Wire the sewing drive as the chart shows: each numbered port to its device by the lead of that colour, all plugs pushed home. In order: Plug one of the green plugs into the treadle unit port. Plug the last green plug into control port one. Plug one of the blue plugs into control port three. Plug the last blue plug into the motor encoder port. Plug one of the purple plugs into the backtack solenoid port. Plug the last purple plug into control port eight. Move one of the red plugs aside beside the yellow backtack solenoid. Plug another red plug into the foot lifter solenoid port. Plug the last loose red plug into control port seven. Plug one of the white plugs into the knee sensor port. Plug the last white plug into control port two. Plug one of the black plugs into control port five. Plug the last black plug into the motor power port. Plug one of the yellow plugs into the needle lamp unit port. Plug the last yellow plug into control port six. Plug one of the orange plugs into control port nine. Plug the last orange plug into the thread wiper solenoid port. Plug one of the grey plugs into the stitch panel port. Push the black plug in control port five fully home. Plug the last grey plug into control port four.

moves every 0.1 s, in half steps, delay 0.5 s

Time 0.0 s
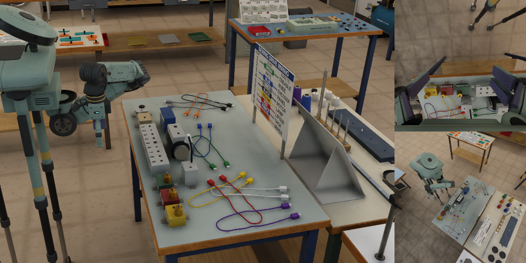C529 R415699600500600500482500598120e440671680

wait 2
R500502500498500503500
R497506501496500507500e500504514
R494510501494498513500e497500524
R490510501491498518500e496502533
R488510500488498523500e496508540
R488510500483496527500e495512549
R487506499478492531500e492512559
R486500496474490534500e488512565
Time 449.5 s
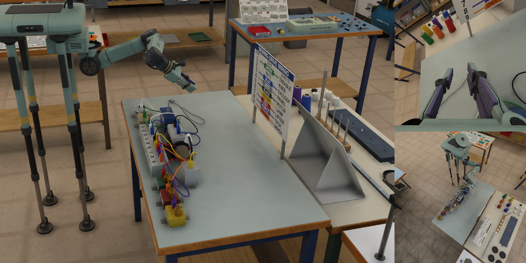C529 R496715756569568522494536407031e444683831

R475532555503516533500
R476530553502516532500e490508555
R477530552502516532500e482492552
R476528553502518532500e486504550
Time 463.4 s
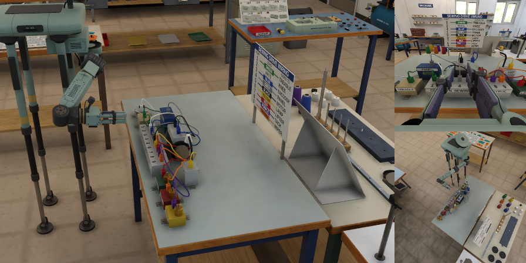C529 R422717679597512523524498403032e381688750

hold
hold
hold
hold
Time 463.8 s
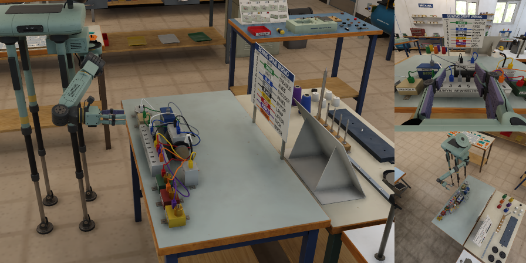C529 R422717679597512523524499403066e381688750

hold
hold
hold
hold
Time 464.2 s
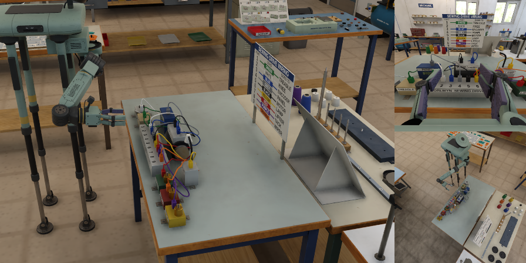C529 R422717679597512523524499403080e381688750

hold
hold
hold
hold
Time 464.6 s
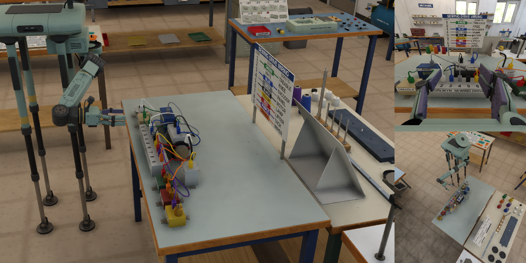C529 R422717679597512523524499403080e381688750

hold
hold
hold
hold
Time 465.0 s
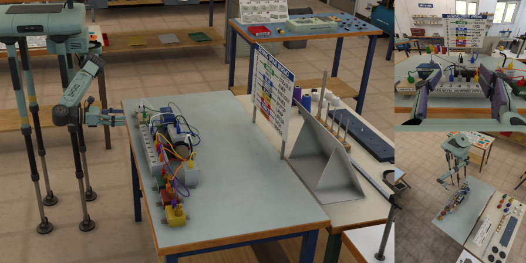C529 R422717679597512523524499403080e381688750

done
